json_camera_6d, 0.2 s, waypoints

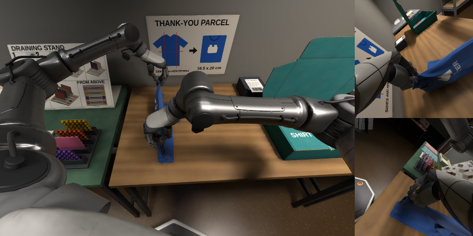R -59 84 513, 0 67 74, -100 4 -4, 0, tips 19 53 130, 29 61 136, 5 59 135, -11 55 131. L -89 -174 721, 0 67 75, -100 4 -4, 0, tips 19 -50 131, 25 -64 137, 6 -61 135, -11 -54 131. Base. Head 22 48. Camera 1366, 0 -67 -75
{"right": {"position": [-0.059, 0.084, 0.513], "rotation": [0.055, 0.741, -0.669, -0.998, 0.039, -0.039], "gripper": 0.000, "thumb": [0.019, 0.053, 0.130], "index": [0.029, 0.061, 0.136], "middle": [0.005, 0.059, 0.135], "ring": [-0.011, 0.055, 0.131]}, "left": {"position": [-0.089, -0.174, 0.721], "rotation": [0.059, 0.744, -0.666, -0.998, 0.041, -0.042], "gripper": 0.000, "thumb": [0.019, -0.050, 0.131], "index": [0.025, -0.064, 0.137], "middle": [0.006, -0.061, 0.135], "ring": [-0.011, -0.054, 0.131]}, "base": [0.000, 0.000, 0.000], "head": [0.384, 0.838]}

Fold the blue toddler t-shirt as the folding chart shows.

{"right": {"position": [-0.050, 0.089, 0.518], "rotation": [0.055, 0.742, -0.668, -0.998, 0.041, -0.036], "gripper": 0.000, "thumb": [0.022, 0.080, 0.114], "index": [0.021, 0.038, 0.125], "middle": [0.006, 0.048, 0.129], "ring": [-0.011, 0.055, 0.131]}, "left": {"position": [-0.078, -0.169, 0.728], "rotation": [0.059, 0.746, -0.663, -0.998, 0.050, -0.032], "gripper": 0.000, "thumb": [0.022, -0.081, 0.113], "index": [0.021, -0.038, 0.125], "middle": [0.006, -0.048, 0.129], "ring": [-0.011, -0.054, 0.131]}, "base": [0.000, 0.000, 0.000], "head": [0.379, 0.836]}
